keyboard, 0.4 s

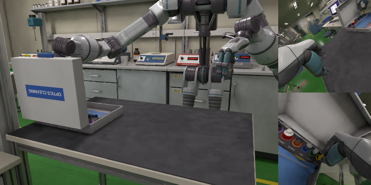R -427 261 988, -17 98 6, -42 -2 -91, 11, tips 22 41 153, 30 73 155, 6 72 155. L 364 172 943, -12 98 -13, 66 18 73, 45, tips 21 -26 153, 30 -91 155, 6 -91 155. Base. Camera 377, -1 25 97, 100 3 0

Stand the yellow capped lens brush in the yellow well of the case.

R> a15 f11 s9 k1 l2 x11
